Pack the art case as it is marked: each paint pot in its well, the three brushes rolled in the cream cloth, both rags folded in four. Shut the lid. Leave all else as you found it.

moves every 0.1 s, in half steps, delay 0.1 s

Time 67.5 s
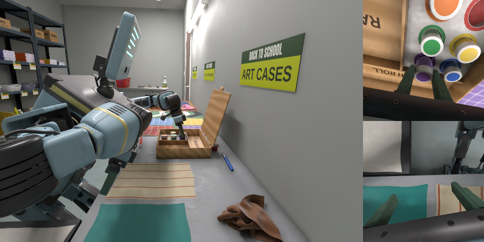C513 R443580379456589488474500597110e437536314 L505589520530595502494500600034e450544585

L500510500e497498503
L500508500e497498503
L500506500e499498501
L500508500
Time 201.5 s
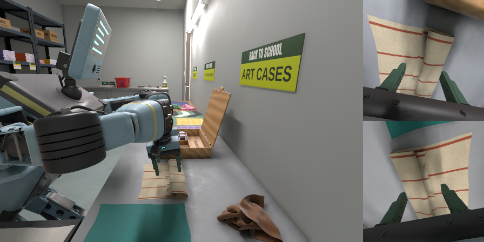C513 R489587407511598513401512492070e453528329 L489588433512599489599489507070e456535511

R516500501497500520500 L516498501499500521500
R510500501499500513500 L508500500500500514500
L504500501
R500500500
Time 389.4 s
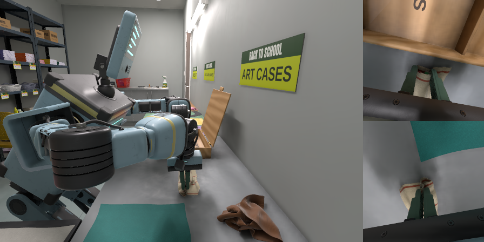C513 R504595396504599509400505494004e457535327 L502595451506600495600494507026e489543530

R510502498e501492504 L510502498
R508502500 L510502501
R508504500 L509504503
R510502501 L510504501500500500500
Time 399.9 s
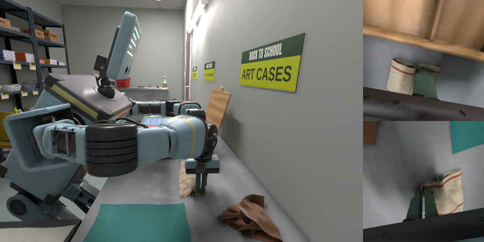C513 R517599397500600506400500494007e466535337 L517600449500600496600500506000e490547523

hold
hold
R500508500
hold
hold
R500506500
L500508500
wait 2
L501506501
R500508500
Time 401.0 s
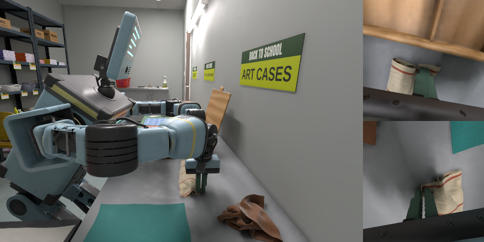C513 R517599397500600506400500494007e466535337 L517600449500600496600500506000e490547523

hold
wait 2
R501504499 L503504500
R504500499 L503500500
R506496500 L504496501
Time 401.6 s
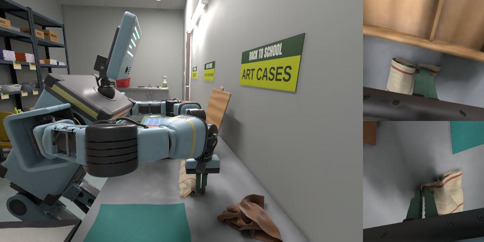C513 R517599397500600506400500494007e466535337 L517600449500600497600500506000e490547523

R506490500 L506490500
R507484499499500499500 L506486500
R507484499 L506486500
R507486499 L506486500
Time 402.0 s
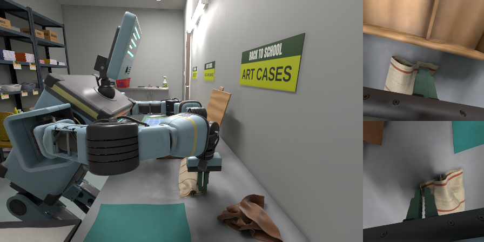C513 R519597397500600505400500494007e466534338 L518597449500600497600500507000e490546523

R506488497 L506488500
R504490499 L503490500
R503492500 L503492500500498500500
hold
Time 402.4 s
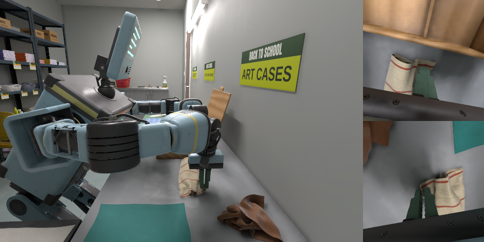C513 R520595397500600505400500494007e466534338 L519595449500600497600500507000e490545522

hold
hold
L500502500500500500521
L500504500
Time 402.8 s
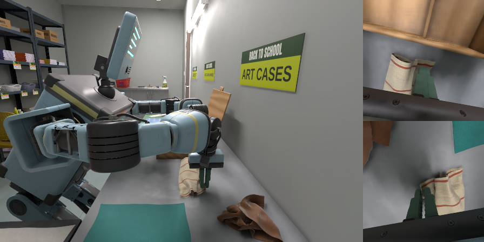C513 R520594397500600505400500494007e467533338 L519594449500600496600500507000e490545522

L503508500500502500500
L503510500
L503510500
L501510499
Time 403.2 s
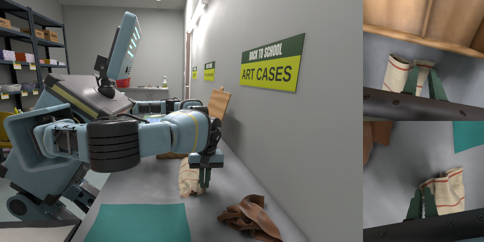C513 R520594397500600505400500494007e467533338 L520596450500600497600500506021e490546522

L500510500
L500512500
L500510500
L500506500
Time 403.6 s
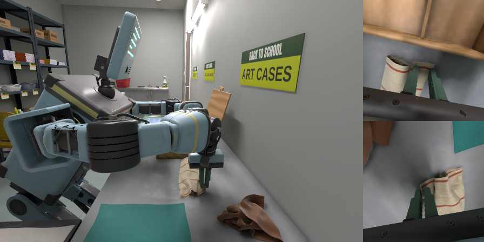C513 R520594397500600505400500494007e467533338 L520599449500600497600500506021e490547522

hold
hold
hold
L501500501500500500497
hold
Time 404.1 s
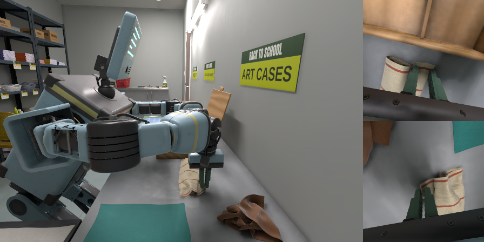C513 R520594397500600505400500494007e467533338 L520599449500600496600500506021e490547522

L503500503501500501500
L503498503503500503500
L503498503
hold
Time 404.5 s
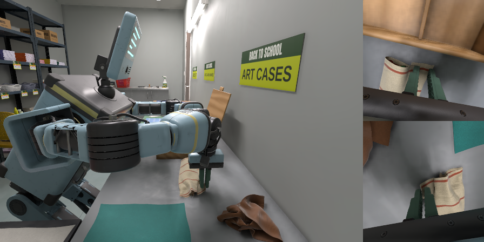C513 R520594397500600505400500494007e467533338 L520599450499600498600501506018e490547522

hold
hold
L500502500
L500504500
L500506500
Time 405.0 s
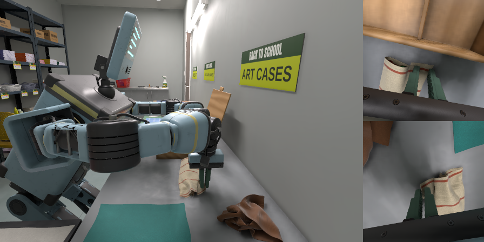C513 R520594397500600505400500494007e467533338 L521599450499600498600501506018e490547522

L500508500
L500508500
L500508500
L500508500501500501495
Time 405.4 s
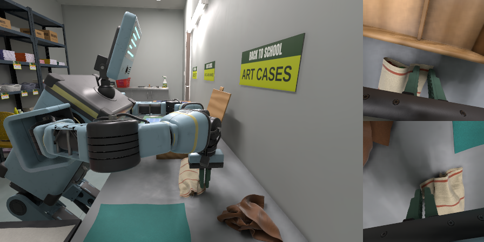C513 R520594397500600505400500494007e467533338 L521600450499600498600501506018e490548522

hold
hold
L500508500500500500500
hold
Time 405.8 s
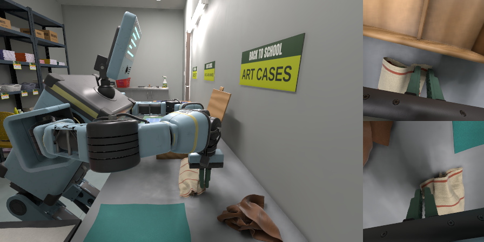C513 R520594397500600505400500494007e467533338 L521600450499600498600501507013e490548521

hold
L500506500
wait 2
L500508500
hold
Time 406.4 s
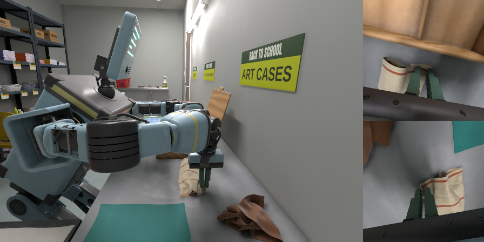C513 R520594397500600505400500494007e467533338 L521600450499600498600501507013e490548521

hold
hold
hold
L500506500
hold
hold
L500508500
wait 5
L500506500
hold
L500508500
hold
hold
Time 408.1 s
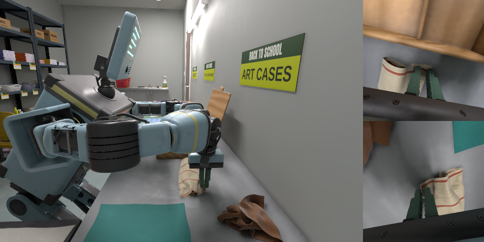C513 R520594397500600505400500494007e467533338 L521600450499600498600501507013e490548521

hold
hold
L500506500
hold
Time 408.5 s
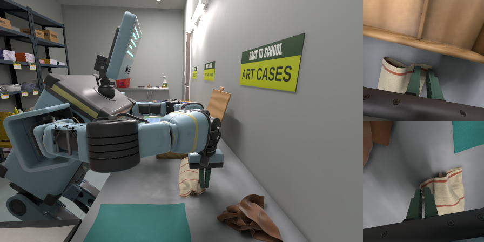C513 R520594397500600505400500494007e467533338 L521600450499600498600501507013e490548521

L500508500
hold
hold
hold
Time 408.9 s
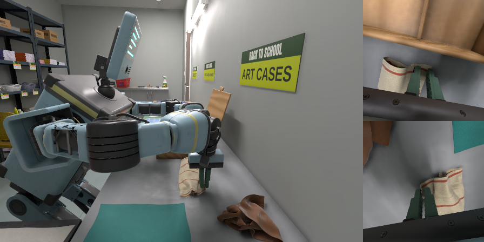C513 R520594397500600505400500494007e467533338 L521600450499600498600501507013e490548521

hold
L500506500
hold
L500508500
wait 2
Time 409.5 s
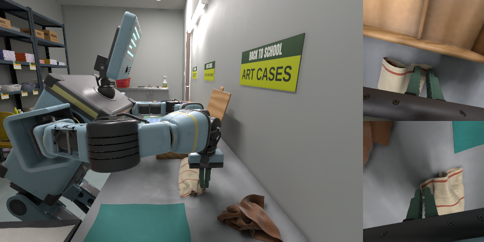C513 R520594397500600505400500494007e467533338 L521600450499600498600501507013e490548521

hold
hold
L500506500
hold
L500508500
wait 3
L500506500500500500493
L500508500500500500493
L500508500500500500494
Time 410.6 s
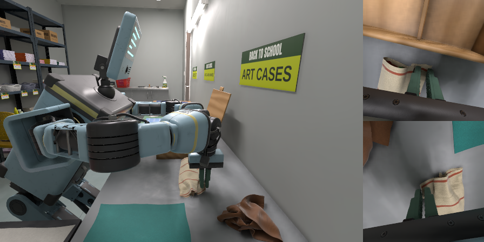C513 R520594397500600505400500494007e467533338 L521600450499600498600501507006e490548521

L499506501500500500495
hold
L500508500
hold
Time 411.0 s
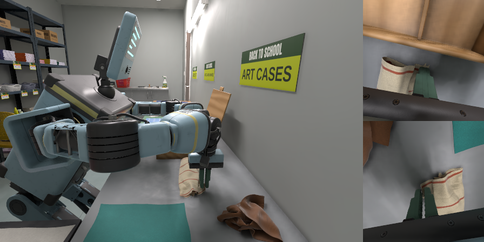C513 R520594397500600505400500494007e467533338 L521600450500600498600500507000e490548522

hold
hold
L500506500
hold
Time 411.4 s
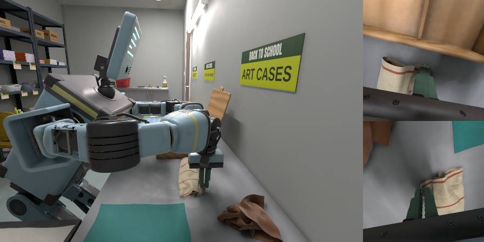C513 R520594397500600505400500494007e467533338 L521600450500600498600501507000e490548521

hold
L501506501
L504506501
L508506500
L513506501
L514506503
L516506501
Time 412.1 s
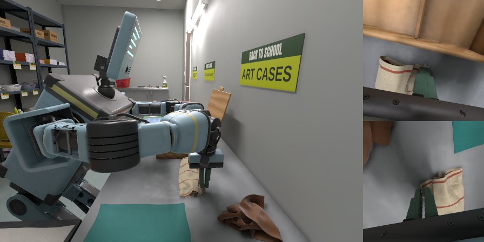C513 R520594397500600505400500494007e467533338 L522600450499600498600501507000e490548521

L516506501
L516506501
L514506503
L514506503
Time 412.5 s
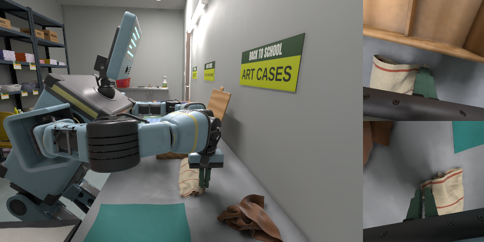C513 R520594397500600505400500494007e467533338 L525600450499600498600501507000e490548520

L513506501
L511506500
hold
hold
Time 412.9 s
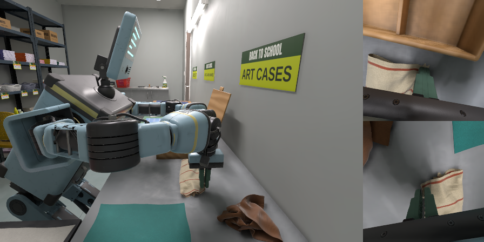C513 R520594397500600505400500494007e467533338 L528600451499600498600501507000e490548518

hold
L501500501
hold
L501496501
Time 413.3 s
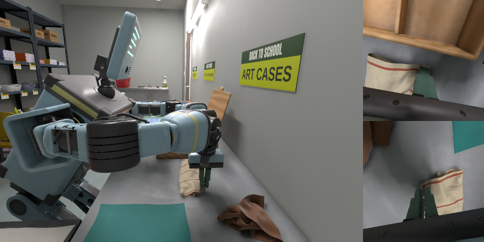C513 R520594397500600505400500494007e467533338 L528600451499600498600501507000e490548518

L500490500500500500529
L500488500
L499492499
L497496500499500501500
